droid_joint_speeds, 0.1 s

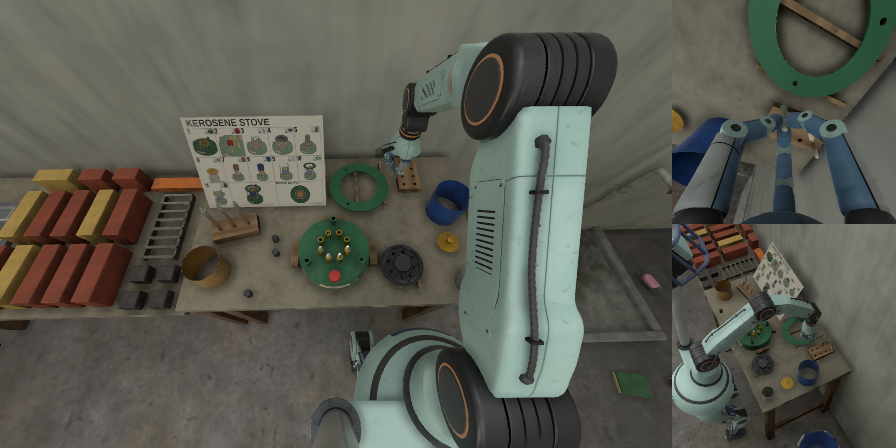R joints -1 42 84 0 47 6, 569 6 124, 1 0 -100, 100 -9 1, 5, tips 0 -10 146, 10 5 146, -9 5 146. Torso joints 294. Base. Head 0 62. Camera 35 210 747, 46 0 -89, 0 -100 0

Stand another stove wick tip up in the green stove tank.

[-0.33, -0.41, 0.68, -0.06, -0.28, 0.37, 1.00, 0.000, 0.000, 0.000, 0.000, 0.000, 0.000, 0.000, 0.000, 0.000, 0.000, 0.000, 0.000, 0.00, 0.00, 0.00]
